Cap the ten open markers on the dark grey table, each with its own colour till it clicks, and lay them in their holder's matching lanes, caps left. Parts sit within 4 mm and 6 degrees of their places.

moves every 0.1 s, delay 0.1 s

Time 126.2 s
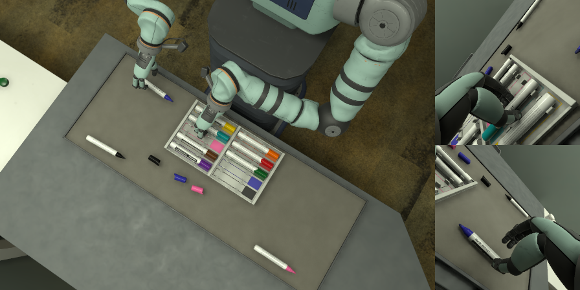C579 R455755349500600500440500420030t513518604i518561605m503561605e429710431 L496764316502600499558500582018t513477605i517446605m503446605e578735313

L501492501t500499500
L501487501i501499500e496499501
L501482499e495499501
L499476493500499500500e492499501
R501499500 L495472484500497500500e487497499
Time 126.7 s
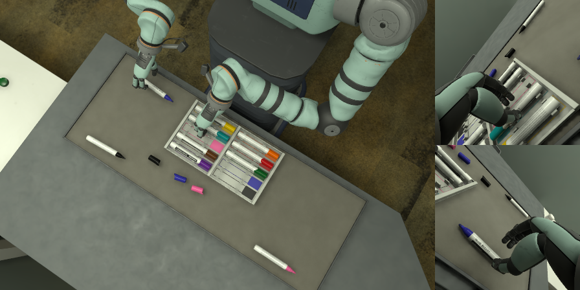C579 R455755349500600500440500420030t513518604i518561605m503561605e429710431 L496758316502600499558500582019t513476605i518445605m503445605e577735314

L489476468500494500500e484491491
L484485453500491500500e483485483
L481494447500490501500e484481478
L481501446499489502500e485480478
L484506452499489502500e487482482
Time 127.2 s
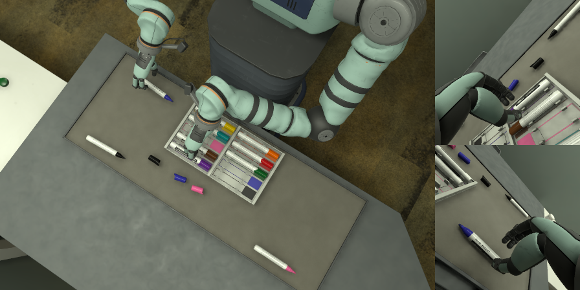C579 R455755348500600500440500420030t513518604i518561605m503561605e429710431 L488749296502600500547499588019t513476605i518445605m503445605e569729308

R501498501 L488510460500490501500e488485486
L492511474500493501500e492490491
L496509487499496501500
L500505495
hold
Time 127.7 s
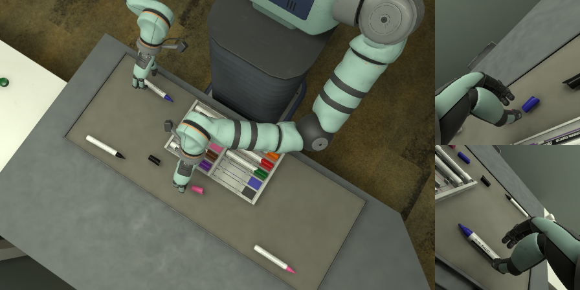C579 R455755349500600500440500420030t513518604i518561605m503561605e429710431 L481755278501600501533499595019t513476605i518445605m503445605e563722302

hold
hold
R504505496t500501500i500499500m500499500 L497505500t499505500i500496500m500495500
R507512492t500506499i500496499m500498499 L493513501500501501500
R507517493t500501500i500499500m500499500 L493517501m500496500
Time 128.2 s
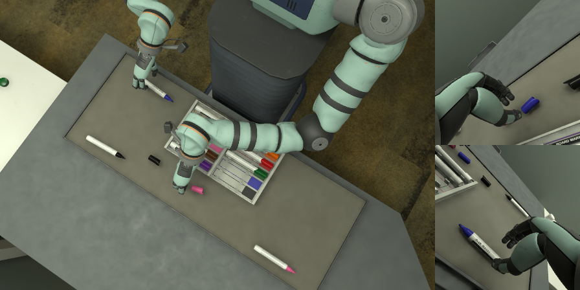C579 R455756348500600500440500420030t513518604i518561605m503561605e430712430 L481756278501600500532500595019t513476605i518445605m503445605e563722302

R505518496t500505499i500497499m500498499 L496518500500501501500t500502500
R503514498t500498501i500501501m500500501 L499513501
R502508500 L501507501
R501503501 L501503501
L501500500
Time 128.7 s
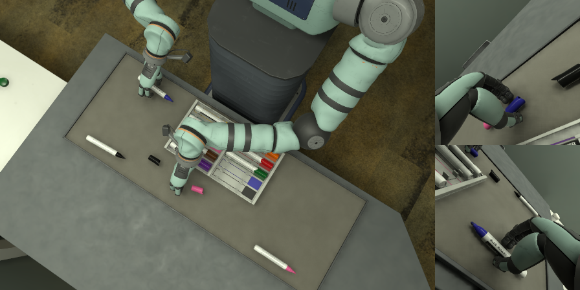C579 R457765345500600500440500420027t513520604i518559605m503560606e433716429 L478765278500600500534500594028t512481605i518441605m503440605e562722303

Ri500501500
Rm500500499
Rt500504500i500496500m500496500 Lt500496500i500502500m500503500
Rt500506500i500494500m500494500 Lt500493500i500504501m500505500
Rm500495500 Lm500505500
Rt500506500i500493500m500494500 Lt500494500i500505500m500505500
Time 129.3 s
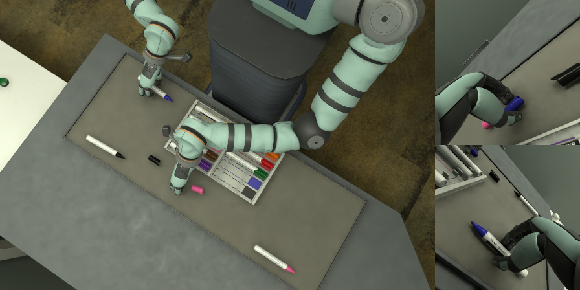C579 R457765345500600500440500420021t513522605i518556606m503555606e433716429 L478765278500600500534500594021t513477605i518443606m503443605e562722303

Rt500505500i500493500m500494500 Lt500495500i500507500m500505500
Rt500505500i500493500 Lt500495500i500507500m500505500
Rt500501499i500492499m500499499 Lt500500499i500501500m500503500
Rt500504499i500495499m500498499 Lt500494498i499503498m500501499
Rt500509497i500493497m500497498 Lt501489496i499506497m500502498
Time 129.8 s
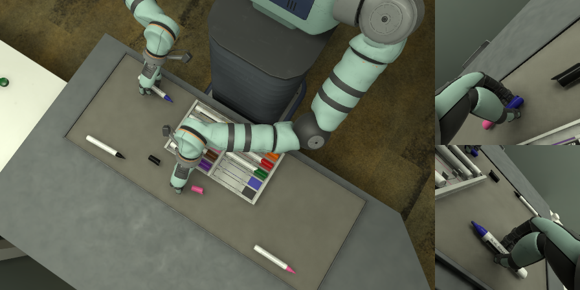C579 R457765345500600500440500420013t513525605i518550607m503551606e433716429 L478765278499600500534500594014t513474605i518448606m503448606e562722302

R502500501t501514496i499492497m500495499 Lt501485495i499508497m500503498
Rt501516495i499491496m501495498
Rt502515496 L501495501t501487496
R501498501 L501490501500501500500m500504499
R501490500 L501482500499504499500
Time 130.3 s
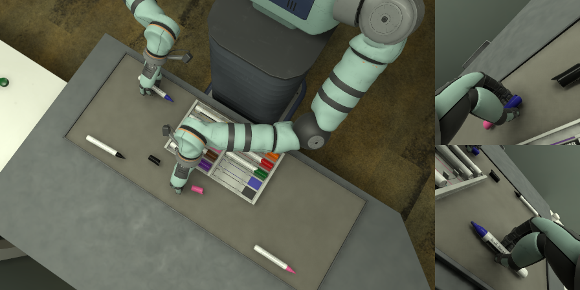C579 R457765345500600500440500420011t513527605i517550606m504550605e433716429 L478765278500600500534500594011t512472604i517448605m503448605e562722303

R502480496500500499500 L501476500498509499500e504492490
R504467484499499495500 L501473501494518499500e511488482
R507458471497499488500 L501472500491527499500
R508464457494500475500 L501472500489531498500
R509475447490502464500 L501472501488533497500
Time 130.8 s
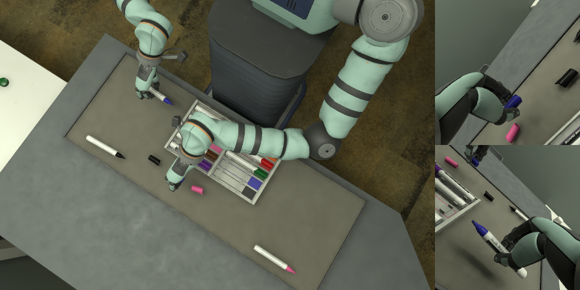C579 R459752338509600498441504419011t513527605i517550606m504550605e430714422 L478752278500600491558507581011t512472604i517448605m503448605e566718295

R510485442487504458500 L500472501485534497500
R510493440486506456500 L500473501481534498500e518474476
R511502440484510457500 L500473502475533499500e518474479
R512508441483513459500 L501474501469531499500e516476483
R513513448482513464500 L500474501464529498500
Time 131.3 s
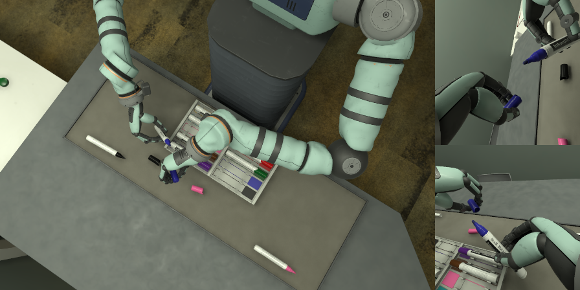C579 R467745302577556471448531421011t513527605i517550606m504550605e434720409 L477736277487588454595523519011t512471604i517448605m503448605e576705283

R513517457482512470500 L498477501460526497500
R510516472487510482500 L494484500459521497500
R506512485493507493500 L491493500462516497500
R503507495497504498500 L492499500474509498500
R501503500 L495503501487503500500
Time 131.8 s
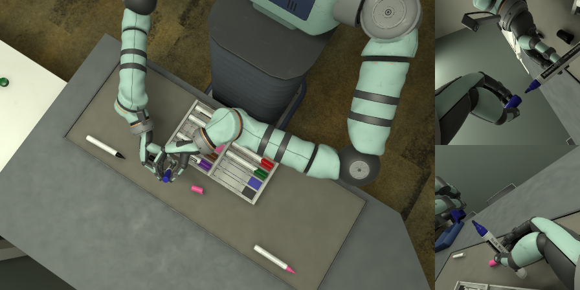C579 R472751284585515450448533421011t513527605i517550606m504550605e452733398 L473727276464540416593510465011t512471604i517448605m503448605e578698279

L498502501495501501500
R501499501500501501500
hold
hold
R501502502 L501504502498500499500t501489497m501505498e497499500
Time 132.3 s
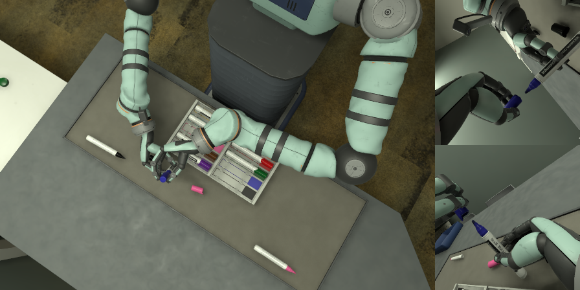C579 R472751284584515448446532422011t513527605i517550606m504550605e453733399 L472728275463534414593508463011t512471604i517448605m503448605e577699280

R501504503 L501510503496501498500
R501504503 L501513505
R501503502 L502514506
L502514507
L502514507
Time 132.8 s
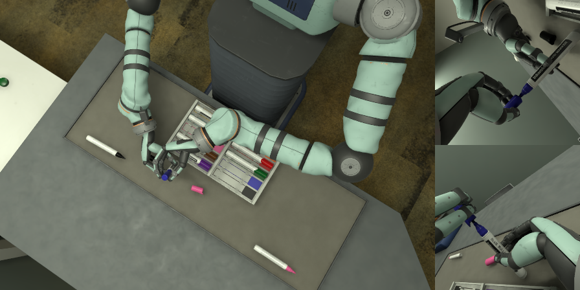C579 R472754285584515448446532422011t513527605i517550606m504550605e454734399 L472733277463531413592505462011t512472604i517448605m504448605e577702281

L502512506
L502509505
L501504503
hold
hold
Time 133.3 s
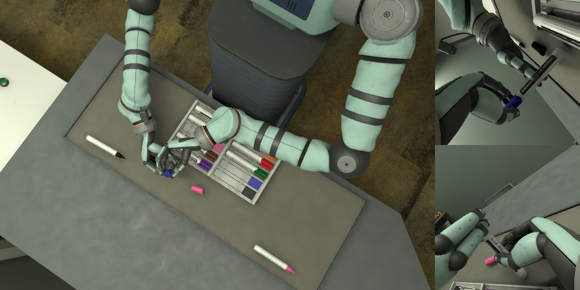C579 R472754285584516448446532422011t514527605i517550606m504550605e454734399 L473740280462531413592505462011t512472604i517448605m504448605e577706283

hold
hold
hold
L500498501
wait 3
R501499501 Lt501494499i500504499m500502499
L501499501t501500500i500501500m500501500
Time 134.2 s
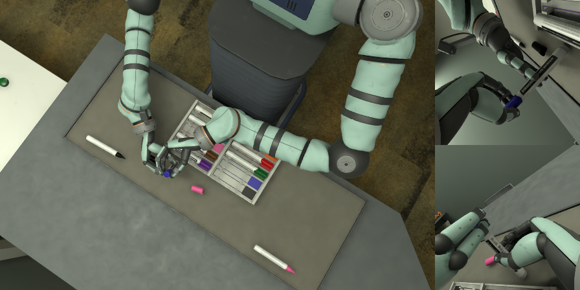C579 R472754285584516448446532422011t514527605i517550606m504550605e454734399 L473740280463532413592505462011t512472604i517448605m504448605e577706283

Rt500514495i500491497m499496499 L501500501t500501500i500499500m500499500
L500499501500500499500t500501500i500498500m500498500
L500493498504501496500t500501500i500497500m500497500
L500486496507503492500t500502500i500497500m500497500
L498483495509503490500t500508500i500493500m500493500e493464484
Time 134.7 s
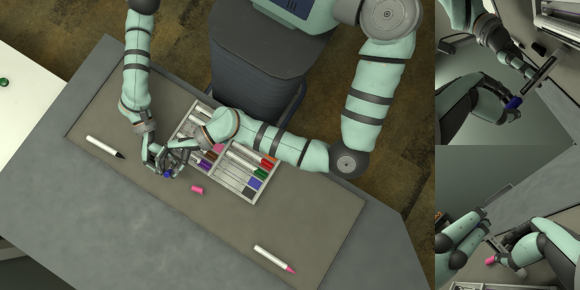C579 R472754285584516448446532422010t514527605i518550606m503550606e454734399 L472740280463533413592504462015t512474605i517446605m504446605e576705282

L497483496510503490500
L493486499508503492500i500496500
L489492504505502495500
L490497506
L493501506501500499500
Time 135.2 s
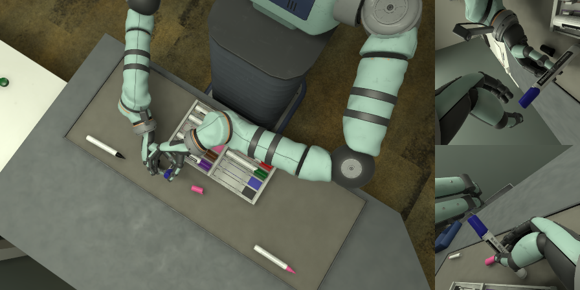C579 R472754285584516448446532422010t514527605i518550606m503550606e454734399 L470733278465551421590496457030t512482605i517439605m504439605e571689277

L497504505
L500506504
L501509505
L501511506
L501509506t504499500
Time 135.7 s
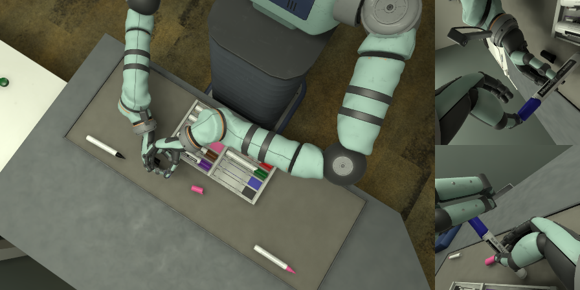C579 R472754285584516448446532422010t514527605i518550606m503550606e454734399 L467736281466553422590495457031t511482605i517439605m504439605e569692278

L501507504t509498500
Lt513497500
Rt499514495m501496498 Lt516495501
Lt519494501
Lt521493501
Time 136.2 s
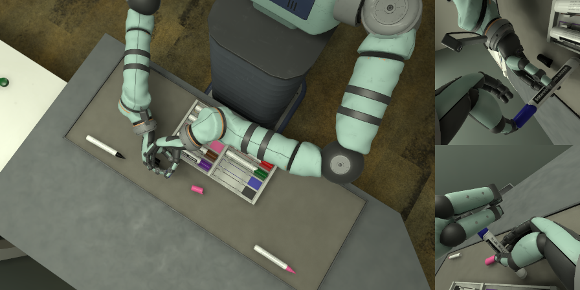C579 R472754285584516448446532422010t514527605i518550606m503550606e454734399 L467738282466552422590494457034t501486603i517439605m504439605e568694279

Lt523492500
Lt523492500
L500501501t525491499
L499489496t526490499
L501476490501498501500t525490498
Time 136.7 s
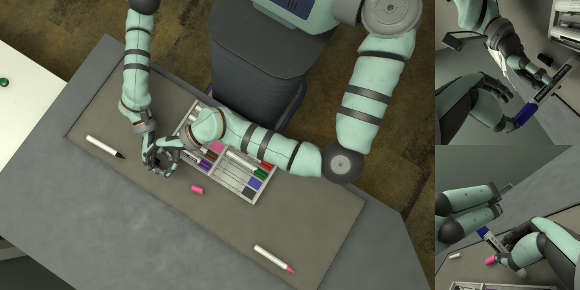C579 R472754285584516448446532422010t514527604i518550606m503550605e454734399 L467738282466552422590494457033t506485604i517439605m504439605e568693279

L514472487502493503500t518491497e513487492
R501498501500499500500 L529475483504485506500t508495498e524497494
R503492501501498499500 L543484474510471512500t492504502e532518500
R507486500502497500500 L553494464515459517500t486507503e535533507
R520482499505495505500 L556503459519453518500t486507502e530537512
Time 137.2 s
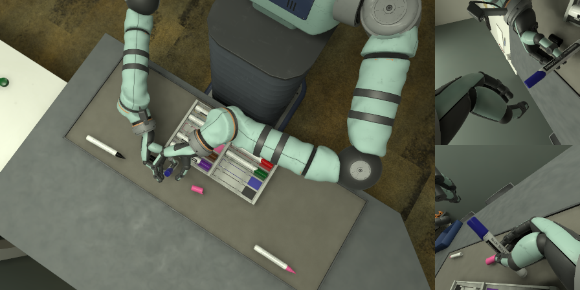C579 R472753285585515450448533421011t512527604i518550606m503551605e453733399 L478727272480557420598506480024t529475603i517439605m504439605e578691276

R533479498508493512500 L555509457522451517500t489504500e523534515
R541484497511490522500 L555513456524455513500e521524512
R546490496512488532500 L556516455526461509500e523512507
R547495496511489537500 L556519455527470507500t499500500e528501502
R548498496510490539500 L556521456526479506500e533493500
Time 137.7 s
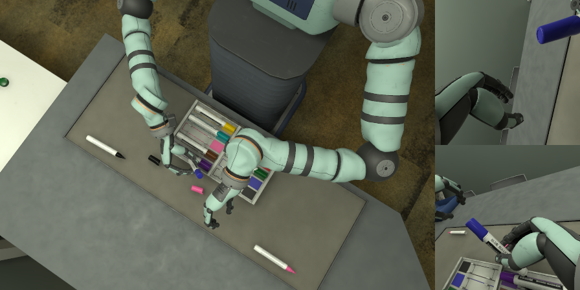C579 R490746284581549468450530419011t512527604i518550606m503551606e450728389 L509733249518586453575518564031t513482604i517439605m504439605e593705282

R550502497510491540500 L555523458522486508500
R548506498510492541500e531476445 L553525460518491510500
R541511498510493540500e538475449 L547526465513494511500
R532514499510495536500t502514496m500494498e547481459 L539525471509495511500
R521512500508497526500e536485472 L525520482505498509500
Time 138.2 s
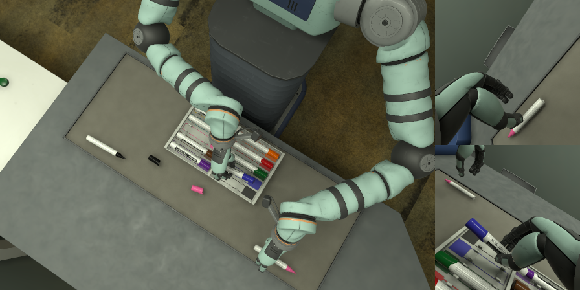C579 R514751282526596492449507414011t512527604i518550606m503551606e465719362 L538748228510599496555498584030t513482604i517439605m504439605e612701283

R509508501505498516500e519486482 L512513492500501507500
R502504502502499507500e508491491 L504506498
Re502496497
hold
hold
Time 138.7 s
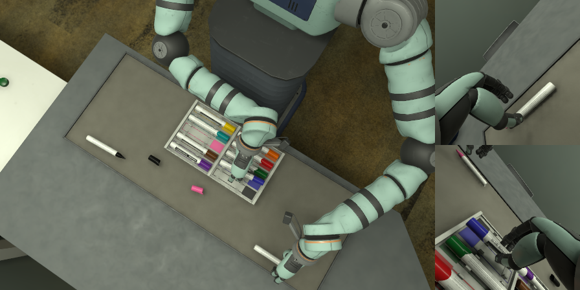C579 R519756282499600500450500413011t512527605i518550606m503551606e475713354 L545755222500600500554500584030t513482604i517439605m504439605e617703286

hold
Rt503514495
R499499502 L499499502
R498499502 L498499503
hold
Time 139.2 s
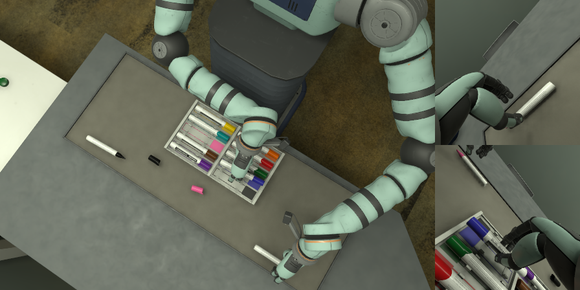C579 R519756282499600500450500413011t513527604i518550606m503551606e475713354 L545755222500600500554500584030t513482604i517439605m504439605e617703286

hold
hold
R500504502500502500500
R499509502501503501500e503496496
R499512501501503501500e501491493
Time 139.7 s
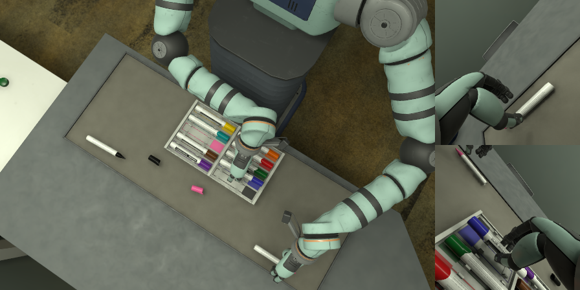C579 R518757282499600500450500413010t513527604i518550606m503550606e476714354 L544756222500600500554500584030t513482604i517439605m504439605e616703286

R499512500500503501500e501491493
R499508501e501492494
R499504502e500494496
Re500496498
hold
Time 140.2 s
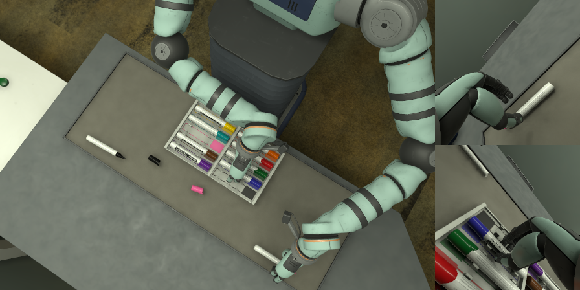C579 R518763282498600501446500416010t513527604i518550606m503550606e476710351 L544755222500600499554500584030t513482604i517439605m504439605e616703286

R500499501
hold
Rt501511497i499494498m500496498
Rt500504499i500498499m500499499
Rt500499500i500501500m500501500e499495496
Rt500499500i500501500m500501500
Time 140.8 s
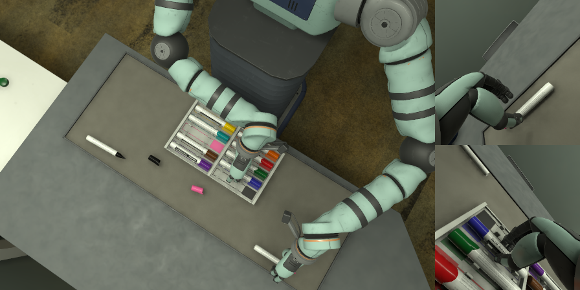C579 R518763282498600501446500416011t513527604i518550606m503551605e476709351 L544756222500600500554500584030t513482604i517439605m504439605e616703286

Rt500498500i500502500m500502500
Rt500498500i500503500m500503500
Rt501497500i500503500m500503500
Rt500498500i500504500m500503500
Rt500500499i500502500
